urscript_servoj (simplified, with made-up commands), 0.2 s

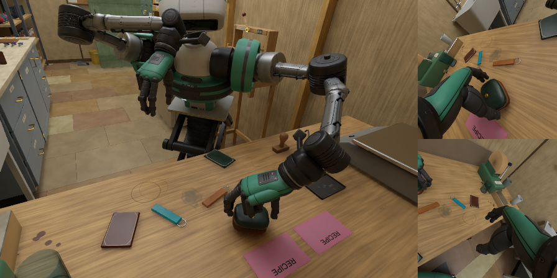R joints 128 22 -85 116 -100 100 -81, 438 23 213, 0 0 -100, 99 -15 0, 69, tips 15 7 126, 23 91 126, 6 91 125, -10 40 65, -21 39 59. L joints -56 123 56 72 143 -68 -82, 579 320 49, 0 0 -100, -16 99 0, 87, tips 15 5 124, 24 -97 126, 6 -96 126, -10 -42 56, -22 -41 52. Torso joints 155. Camera 957 304 462, -82 -22 -52, -28 96 5
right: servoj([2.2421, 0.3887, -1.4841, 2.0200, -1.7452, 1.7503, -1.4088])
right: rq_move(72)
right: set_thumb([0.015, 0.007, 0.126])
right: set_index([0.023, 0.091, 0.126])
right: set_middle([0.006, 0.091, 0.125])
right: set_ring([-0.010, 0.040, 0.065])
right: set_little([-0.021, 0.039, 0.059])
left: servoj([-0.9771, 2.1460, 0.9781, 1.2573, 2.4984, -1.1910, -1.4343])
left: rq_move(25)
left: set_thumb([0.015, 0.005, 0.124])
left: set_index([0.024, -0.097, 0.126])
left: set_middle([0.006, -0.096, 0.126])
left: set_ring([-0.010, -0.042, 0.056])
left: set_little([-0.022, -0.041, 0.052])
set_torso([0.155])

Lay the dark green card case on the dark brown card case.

right: servoj([2.2989, 0.2125, -1.5639, 1.9729, -1.6910, 1.7378, -1.2028])
right: rq_move(84)
right: set_thumb([0.015, 0.007, 0.125])
right: set_index([0.024, 0.090, 0.126])
left: servoj([-0.9125, 2.1388, 0.9839, 1.2572, 2.4902, -1.2478, -1.3928])
left: rq_move(0)
left: set_thumb([0.015, 0.010, 0.124])
left: set_index([0.024, -0.103, 0.125])
left: set_middle([0.006, -0.103, 0.126])
left: set_ring([-0.010, -0.041, 0.061])
left: set_little([-0.021, -0.039, 0.056])
